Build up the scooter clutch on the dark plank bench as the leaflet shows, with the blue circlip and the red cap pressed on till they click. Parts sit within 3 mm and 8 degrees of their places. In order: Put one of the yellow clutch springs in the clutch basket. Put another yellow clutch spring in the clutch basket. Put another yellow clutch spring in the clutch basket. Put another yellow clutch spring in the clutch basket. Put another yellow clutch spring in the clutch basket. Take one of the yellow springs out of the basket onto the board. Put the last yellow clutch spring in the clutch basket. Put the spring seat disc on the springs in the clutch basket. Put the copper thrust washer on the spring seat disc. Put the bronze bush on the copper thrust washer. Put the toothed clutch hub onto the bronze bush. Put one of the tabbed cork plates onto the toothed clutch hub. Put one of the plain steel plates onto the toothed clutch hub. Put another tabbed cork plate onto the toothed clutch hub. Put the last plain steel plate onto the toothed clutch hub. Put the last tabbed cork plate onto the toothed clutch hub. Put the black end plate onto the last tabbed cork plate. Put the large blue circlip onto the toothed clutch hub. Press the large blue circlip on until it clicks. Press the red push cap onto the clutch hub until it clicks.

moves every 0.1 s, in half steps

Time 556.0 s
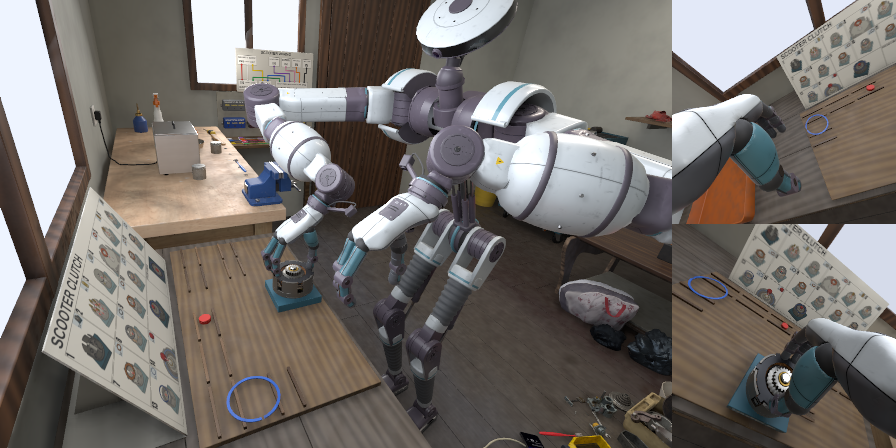C526 R482634457500600500410500456074t521511653i530603654m505607654e444547561 L521590381500600500585500553086t521495653i530389654m505389654e656546366

hold
hold
hold
hold
hold
R500500500t501514500i500491500
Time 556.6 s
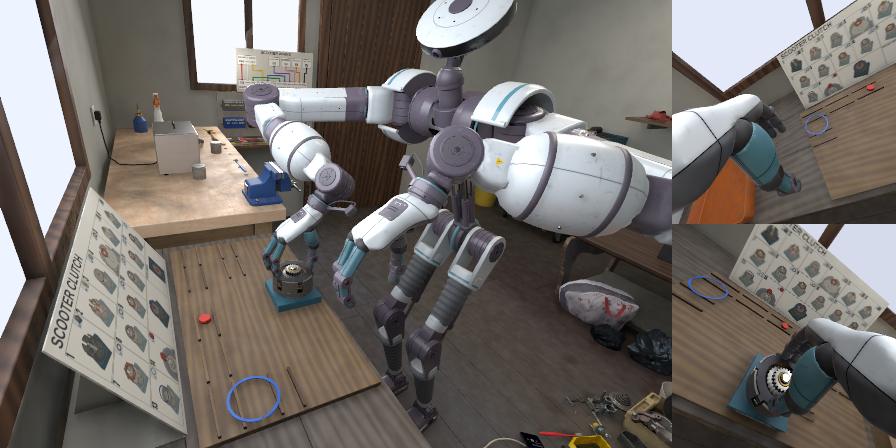C526 R482634457500600500410500456074t521511653i530603654m505607654e444547561 L521590381500600500585500553086t521495653i530389654m505389654e656546366

Rt501509500i500495500m501497500
Rt500501500i500502500m501500500
Rt500497500i500505500m500501500
R500500500t500496500i500506500m500501500
Ri500506500
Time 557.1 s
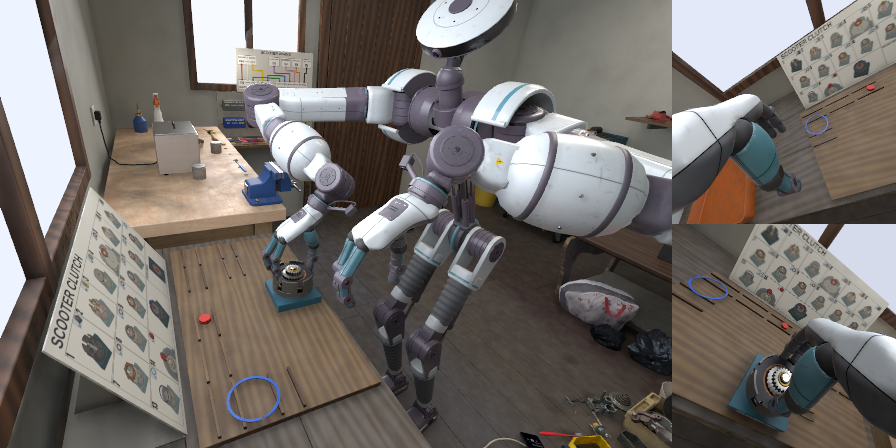C526 R483634457500600500410500456075t521510653i530604655m506608654e444547561 L521590381500600500585500553086t521495653i530389654m505389654e656546366

Ri500507500
Ri500507500
Ri500508500
hold
Ri500508499
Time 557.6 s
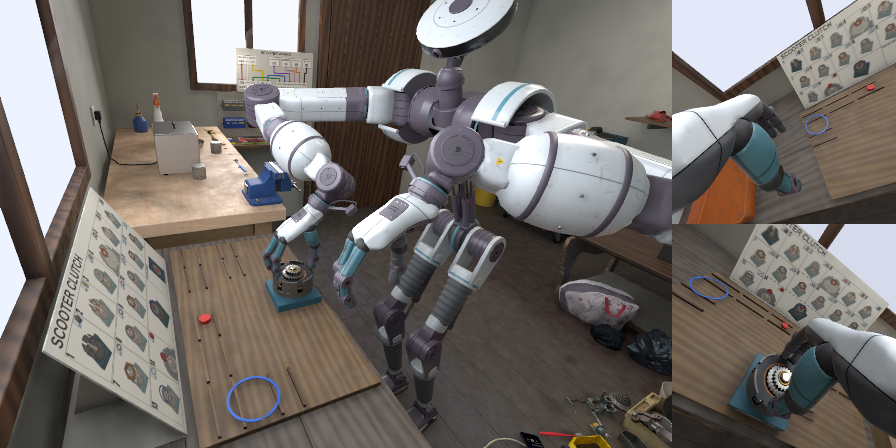C526 R483634457500600500410500456079t521507653i530605655m506608654e444547561 L521590381500600500585500553086t521495653i530389654m505389654e656546366

Rt500501500i500509499
hold
Ri500498500
Ri500495501 L500500500
R499486503 L489510498
